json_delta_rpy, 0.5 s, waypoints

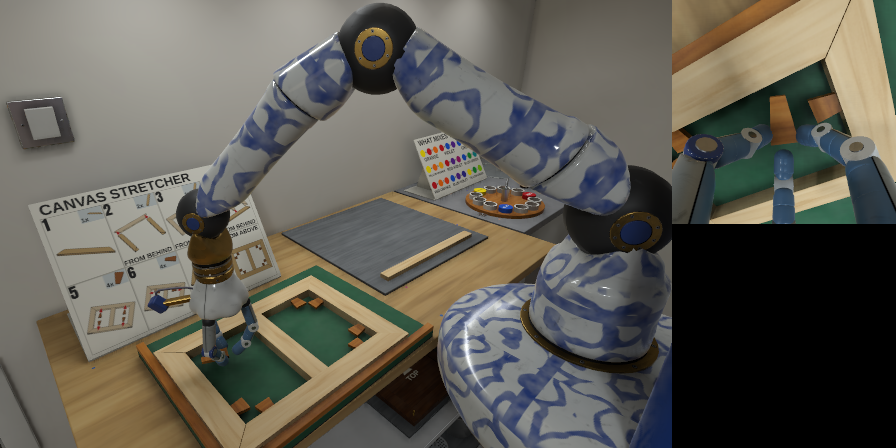R 480 323 847, -1 -1 -100, 58 -81 0, 20, tips 0 -20 147, 17 11 148, -12 6 145. Base. Camera -52 533 1325, 69 -59 -42, -66 -75 -2

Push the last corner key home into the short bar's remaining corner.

{"arm": {"position": {"x": -0.7, "y": 5.1, "z": -14.3}, "rotation": {"roll": -0.4, "pitch": 0.0, "yaw": -1.0}, "grip": 0.02, "thumb": {"thumb_x": 0.0, "thumb_y": 4.2, "thumb_z": -1.6}, "index": {"index_x": -3.4, "index_y": -5.5, "index_z": -2.0}, "middle": {"middle_x": 0.2, "middle_y": -0.2, "middle_z": -0.1}}, "base": {"forward": 0.1, "left": 0.0, "turn_left": 0.0}}
